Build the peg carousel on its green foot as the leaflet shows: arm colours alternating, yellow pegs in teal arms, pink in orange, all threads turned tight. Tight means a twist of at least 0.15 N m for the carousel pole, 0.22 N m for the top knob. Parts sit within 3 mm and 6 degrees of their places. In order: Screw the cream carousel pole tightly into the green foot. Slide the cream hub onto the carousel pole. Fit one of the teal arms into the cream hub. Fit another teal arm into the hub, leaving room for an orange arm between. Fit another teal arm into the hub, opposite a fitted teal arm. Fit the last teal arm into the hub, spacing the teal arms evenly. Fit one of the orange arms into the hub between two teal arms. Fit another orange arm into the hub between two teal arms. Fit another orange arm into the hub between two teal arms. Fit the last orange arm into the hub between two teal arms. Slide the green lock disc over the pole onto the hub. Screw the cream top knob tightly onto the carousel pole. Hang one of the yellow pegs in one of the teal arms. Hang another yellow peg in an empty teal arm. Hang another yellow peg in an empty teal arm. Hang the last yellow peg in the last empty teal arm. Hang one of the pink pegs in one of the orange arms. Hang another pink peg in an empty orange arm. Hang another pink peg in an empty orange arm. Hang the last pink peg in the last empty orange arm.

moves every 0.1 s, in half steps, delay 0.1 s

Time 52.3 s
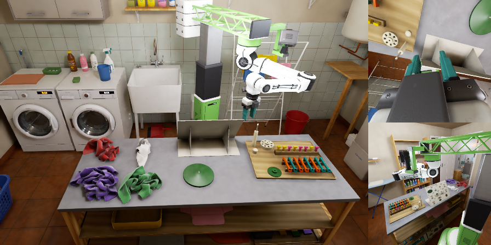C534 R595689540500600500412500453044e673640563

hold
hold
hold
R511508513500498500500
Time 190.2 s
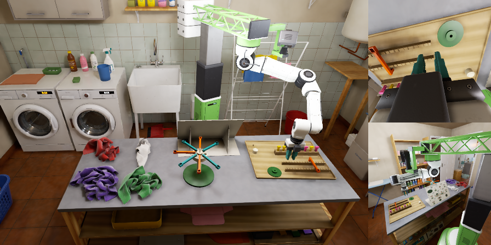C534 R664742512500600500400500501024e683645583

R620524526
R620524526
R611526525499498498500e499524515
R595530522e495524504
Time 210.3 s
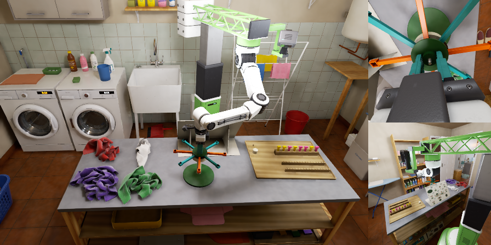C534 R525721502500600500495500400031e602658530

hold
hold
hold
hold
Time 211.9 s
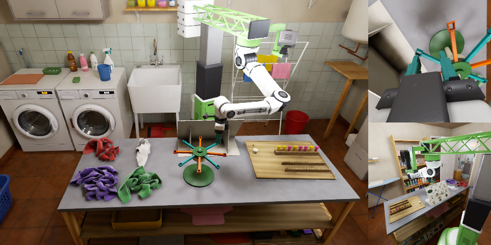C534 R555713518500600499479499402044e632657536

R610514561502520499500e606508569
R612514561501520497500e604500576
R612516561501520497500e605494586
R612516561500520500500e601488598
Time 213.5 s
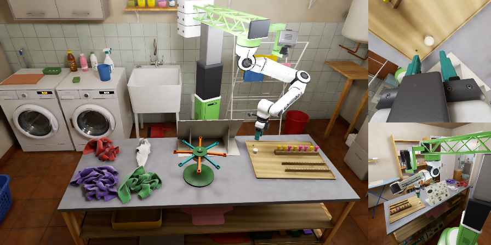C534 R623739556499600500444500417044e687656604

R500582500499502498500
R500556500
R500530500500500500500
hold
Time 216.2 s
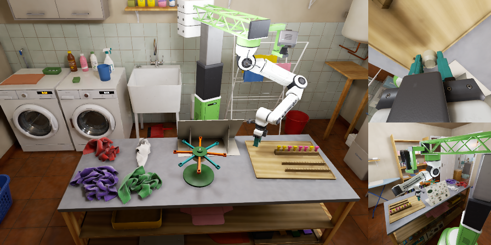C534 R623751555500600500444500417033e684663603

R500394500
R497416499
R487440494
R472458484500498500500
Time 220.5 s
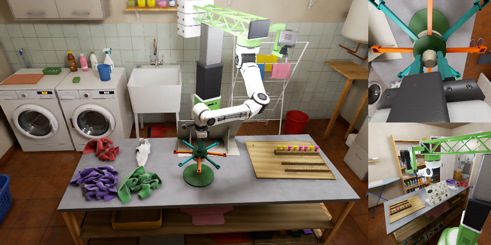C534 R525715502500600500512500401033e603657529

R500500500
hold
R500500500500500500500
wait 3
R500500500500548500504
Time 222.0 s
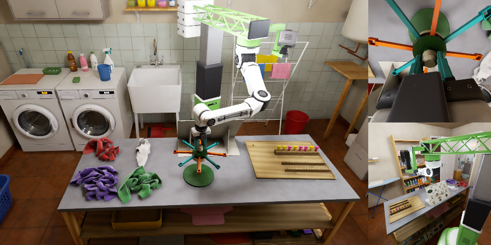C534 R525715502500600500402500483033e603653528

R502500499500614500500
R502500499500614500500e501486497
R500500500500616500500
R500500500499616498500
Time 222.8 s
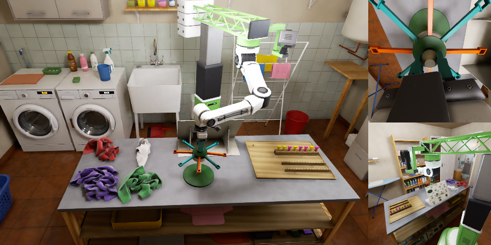C534 R525715502500600500497500600033e603647527

R500500500500614500500
R500500500500614500500
R500500500500616500500e499490498
R500500500500616500500
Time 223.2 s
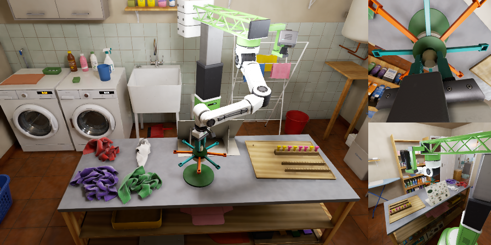C534 R525716502500600500574500567033e603646527

R500500500500614500500
R500500500500614500500e497494499
R500500500500616500500
R500500500500616500500e502490499
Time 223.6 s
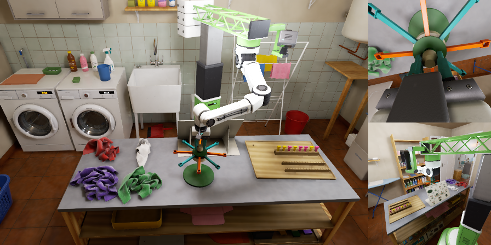C534 R525716502500600500600500499033e602644526

R500500500500610500510
R500500500500586500509
R500500500500558500500
R500500500500530500500
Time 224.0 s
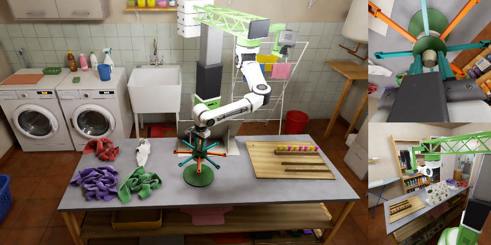C534 R525716502500600500571500429036e602643526

R498498501
hold
hold
hold
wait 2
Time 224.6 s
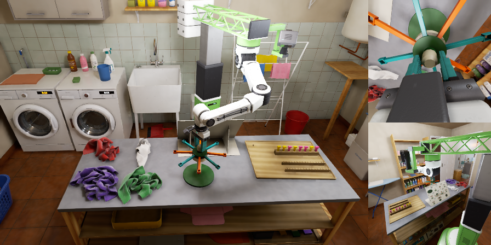C534 R525716502500600500561500421042e602643526

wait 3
R498500501500452500500e500496500
R498500501500404500500
R500500500500386500500e500502500
R503500501500384500500
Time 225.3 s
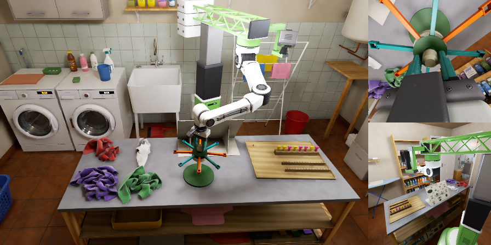C534 R524716502500600500590500456042e602643526

R501498502500384500500
R500498500500384500500e503504501
R500500500500384500500
R500500500500384500500
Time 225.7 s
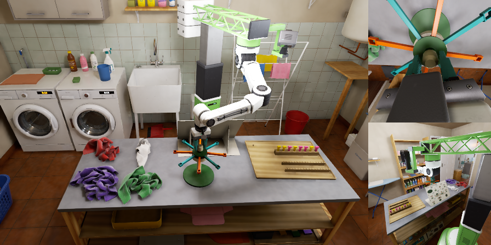C534 R525715502500600500592500540042e603644526

R501500502500384500500e503506501
R500498500499384498500
R500500500499384498500e498504501
R500502500500384500500
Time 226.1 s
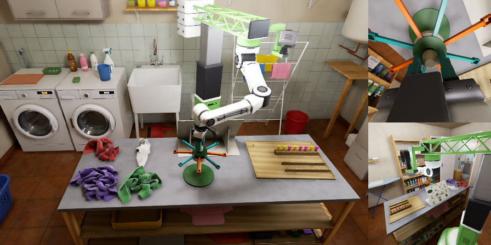C534 R525715502500600500529500596042e603646527

R501500502500384500500e501510502
R501498502500382500500
R500498500500384500500e501506502
R500500500500384500500
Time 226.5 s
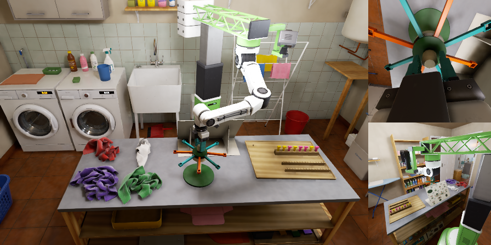C534 R525716502500600500446500584042e603648527

R500500500500384500500
R501500502500384500500e501510502
R500498500500384500500
R500498500500384500500
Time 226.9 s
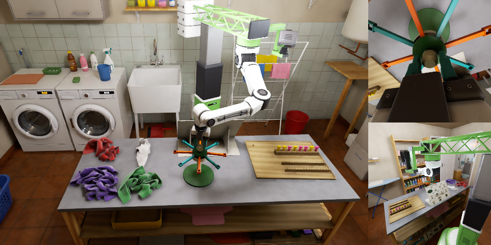C534 R525716502500600500401500513042e603650528

R500500500500384500500e499512503
R500500500500384500500
R500500500500384500500e499512503
R501500502500390500486
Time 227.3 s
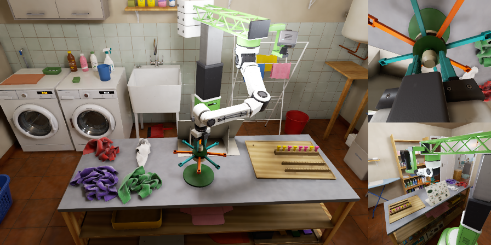C534 R525716502500600500426500433042e603653528

R501498502500424500500
R500500500500462500500
R500500500500486500500
R498500501500496500500
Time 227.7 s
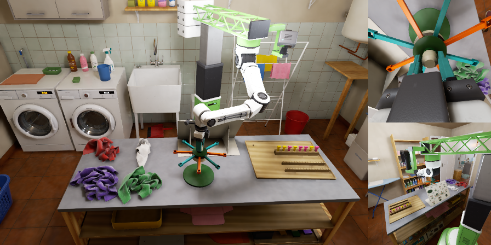C534 R525716502500600500464500407037e603656529

hold
hold
R500500500500500500494
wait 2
R498500501500548500500e501488497
R498500501500594500500
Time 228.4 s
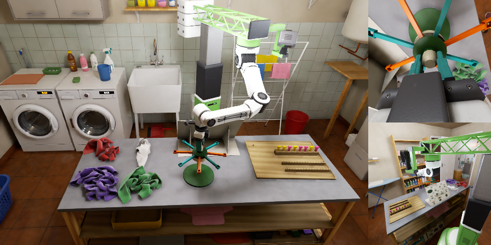C534 R525716502500600500466500406033e603656529

R500500500500612500500e501482496
R500500500500614500500
R500500500500614500500
R498500501500614500500e499486496
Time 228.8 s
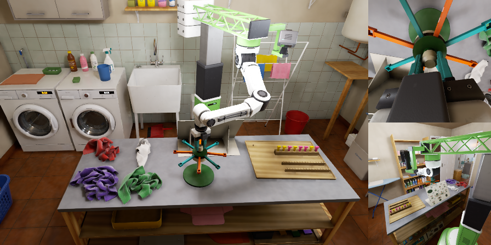C534 R525716502500600500410500456033e603652528

R498500501500614500500
R500500500500614500500e499486496
R501500502500614500500
R500500500500614500500e501488497
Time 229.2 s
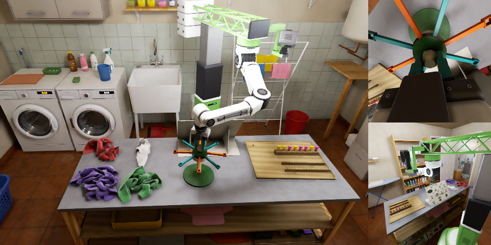C534 R525716502500600500412500548033e603650528

R500500500500614500500
R500500500500614500500e501486497
R500500500500614500500
R500500500500614500500
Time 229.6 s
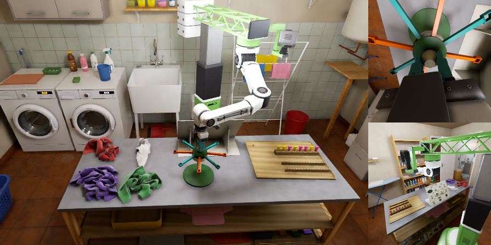C534 R525716502500600500468500595033e603647527

R500500500500614500500e499492498
R500500500500614500500
R500500500500614500500
R500500500500614500500e499490498
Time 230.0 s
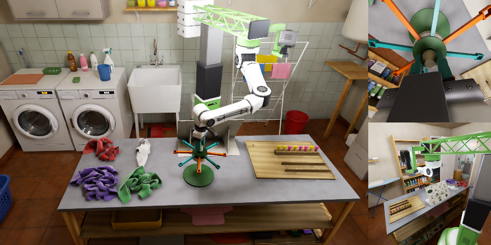C534 R525716502500600500559500581033e603646527

R500500500500614500500
R500500500500614500500
R500500500500614500500e497492499
R500500500500614500500
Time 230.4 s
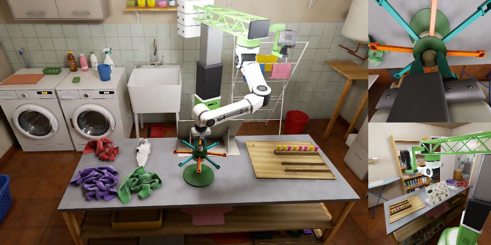C534 R525716502500600500600500509033e603645526

R500500500500614500500
R500500500500610500510e495492497
R500500500500586500500
R500500500500558500500
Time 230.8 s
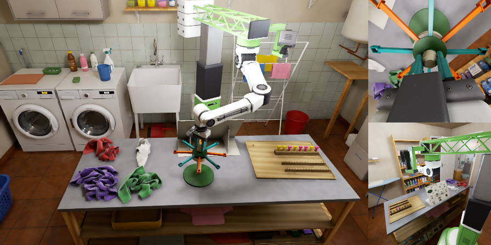C534 R525716502500600500575500434033e602643526

R500500500500530500500
hold
hold
R500498500500500500500
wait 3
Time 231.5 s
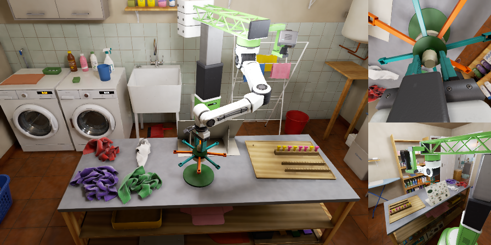C534 R525716502500600500561500421043e602643526

R501500502500452500500
R501500502500404500500e500502500
R498500501500384500500
R498498501500384500500e498504501
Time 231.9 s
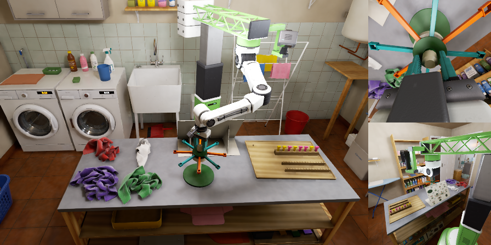C534 R525716502500600500590500455043e603643526

R500500500500384500500
R500500500500382500500e500502500
R500500500500382500500
R500498500500384500500
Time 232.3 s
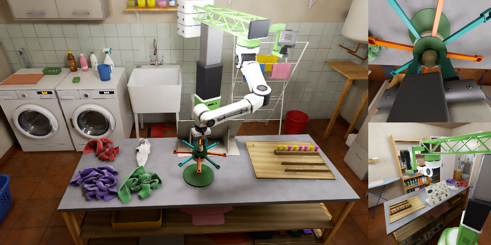C534 R525716502500600500592500540043e603644526

R501500502500384500500e501510502
R500500500500384500500
R500498500500384500500e498504501
R500500500502382499500
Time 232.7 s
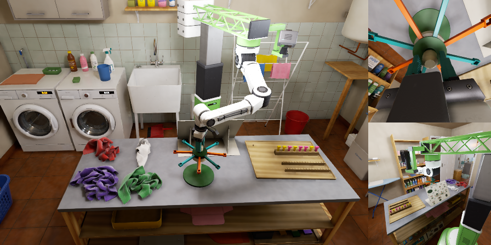C534 R525716502500600500529500596043e603646527

R500500500502382499500
R501500502500384500500e498508501
R500498500499384498500
R500498500500384500500e498506501
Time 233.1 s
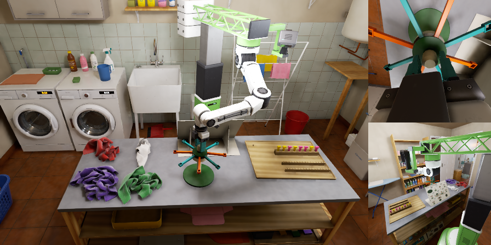C534 R525716502500600500445500583043e603648527

R500500500500382500500
R501500502500382500500
R501500502500384500500e499514503
R500498500500384500500
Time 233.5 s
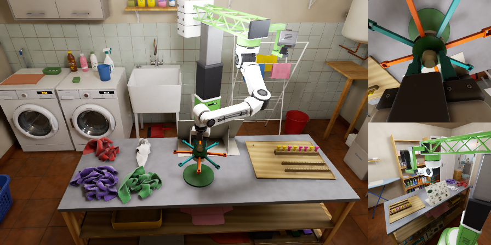C534 R525716502500600500401500511043e603651528

R500500500500384500500e501508502
R500500500500384500500
R500498500500384500500
R500500500500390500485e499514504
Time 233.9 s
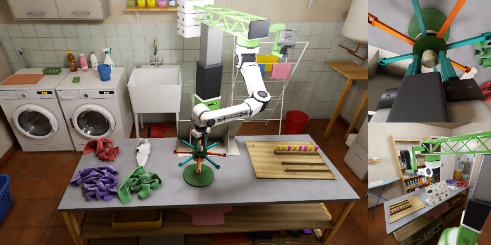C534 R525716502500600500427500431043e603653528

R498500501500424500500
R500498500500462500500
R501500502500486500500
hold
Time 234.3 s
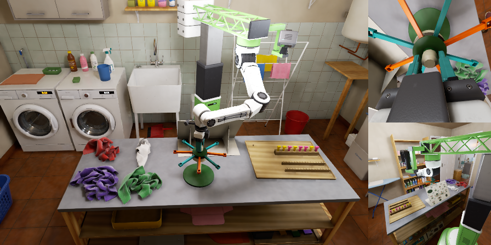C534 R525716502500600500467500406036e603655529

hold
R500500500500500500500
R500500500500500500493
R500500500500500500504
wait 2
R500500500500546500500
R500500500500594500500e501484496
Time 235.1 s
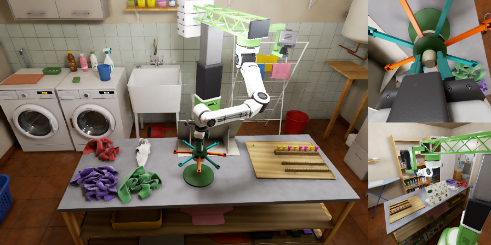C534 R525716502500600500464500407033e603656529

R500500500500614500500
R500500500500614500500
R500500500500614500500e501484496
R500500500500614500500
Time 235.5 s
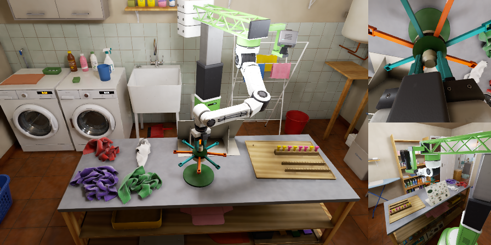C534 R525716502500600500407500464033e603653528

R500500500500614500500
R500500500500614500500e499486496
R498500501500616500500
R498500501500616500500e501484497
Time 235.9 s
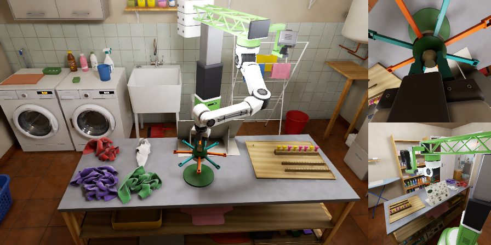C534 R525716502500600500407500537033e603650528

R500500500500614500500
R500500500500614500500
R500500500500614500500e499492498
R500500500500614500500
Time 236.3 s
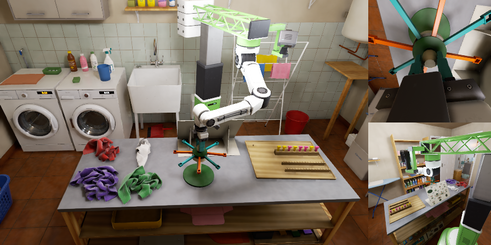C534 R525716502500600500477500597033e603648527

R500500500500614500500e499490498
R500500500500616500500
R498500501500616500500e499490498
R500500500500614500500
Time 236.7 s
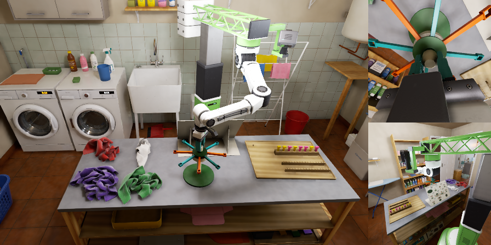C534 R525716502500600500559500581033e603646527

R500500500500614500500e499490498
R500500500500614500500
R500500500500614500500
R500500500500614500500e497494499
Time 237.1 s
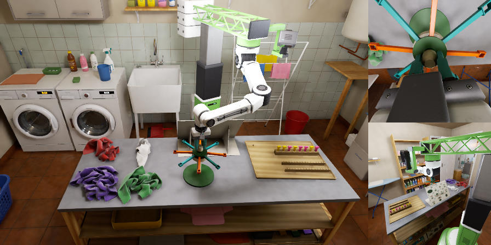C534 R525716502500600500600500509033e603644526

R500500500500616500500
R500500500500610500510
R500500500500586500509e497494499
R500500500500558500500
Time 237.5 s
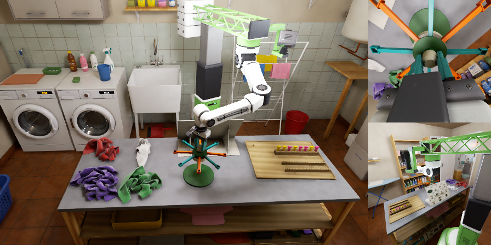C534 R525716502500600500575500434033e603643526

R500500500500530500500
hold
hold
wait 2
R499500503500452500500
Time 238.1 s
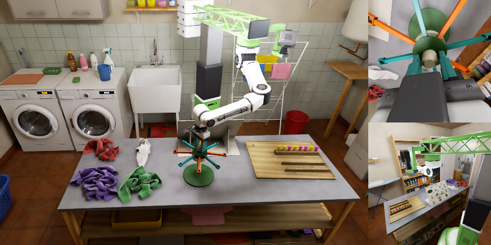C534 R525716502500600500561500421042e602643526

R499500503500404500500e500500500
R500500500500384500500
R500498500500382500500
R500498500500382500500e498508501
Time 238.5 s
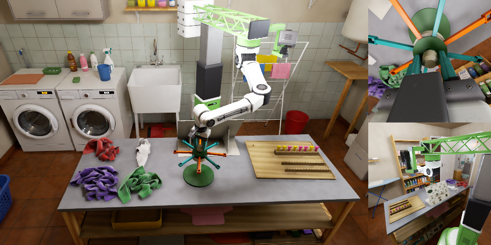C534 R525716502500600500594500466042e602643526

R500498500500384500500
R500500500500384500500e498506501
R501502502500382500500
R500500500500382500500e500500500
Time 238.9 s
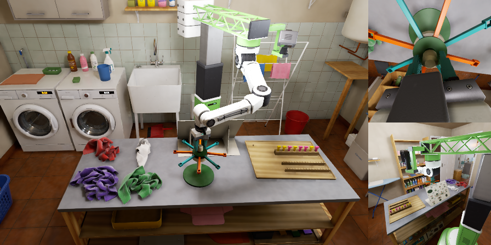C534 R525716502500600500587500550042e603645527

R500498500502384499500
R500498500502384499500
R501500502500382500500e501512502
R500500500499382498500
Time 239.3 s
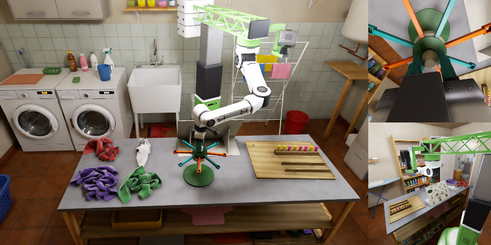C534 R525716502500600501517500599042e603647527

R500498500500382500500e498506501
R500500500500384500500
R500500500500384500500
R500500500500382500500e501510502
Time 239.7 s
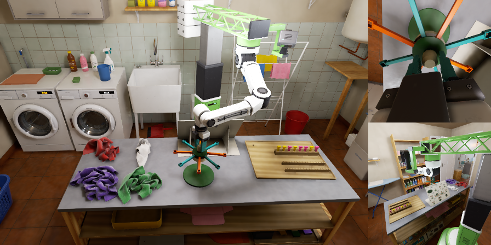C534 R525716502500600500435500576042e603648527

R501500502500382500500
R500498500500384500500e501508502
R500498500500384500500
R500498500500382500500e499512503
